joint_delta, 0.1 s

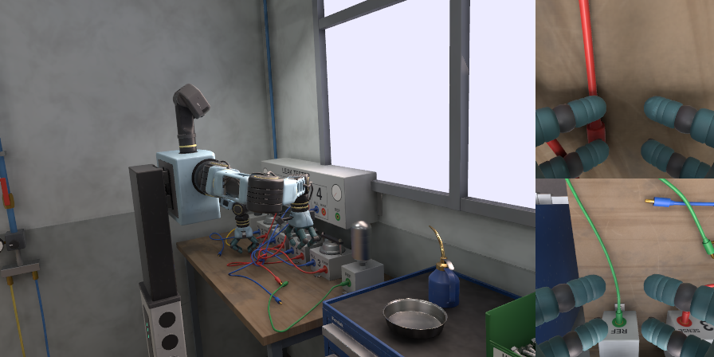R joints 74 89 -83 138 84 -84 -41, 321 -299 201, -1 0 -100, 0 100 0, 24, tips 19 -20 109, 19 20 109, -19 20 109, -19 -20 110. L joints 30 66 -68 115 54 -70 31, 341 271 10, 0 0 -100, -94 35 0, 24, tips 19 20 109, 19 -20 109, -19 -19 109, -19 20 110. Torso joints 825. Base. Camera -325 -1436 674, 42 89 -17, 90 -44 -7

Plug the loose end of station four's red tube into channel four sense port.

R500500500500500500500501t500500500i500501500m500500500r500500500 L515467504468501487490500t500500500i500500500m500499500r500500500 B500500500
